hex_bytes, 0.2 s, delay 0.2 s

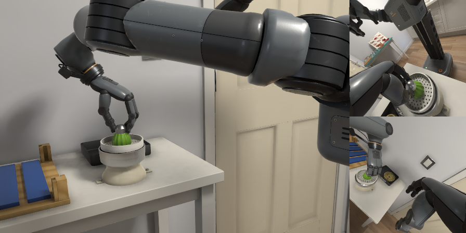R 109 31 831, 1 100 0, -57 1 82, 75, tips 16 1 124, 28 92 125, 6 92 124, -13 40 66. L -151 210 819, 1 100 1, -100 1 0, 15, tips 19 -33 122, 26 -70 125, 6 -60 122, -14 -62 121. Base. Camera 344, -1 22 97, 100 4 0

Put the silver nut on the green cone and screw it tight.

80080080080080080038E80080080080080080080080080080080080080580980A7EC8047F1C937FD81F7F98027E27FC8007DC8008007E5800800800800
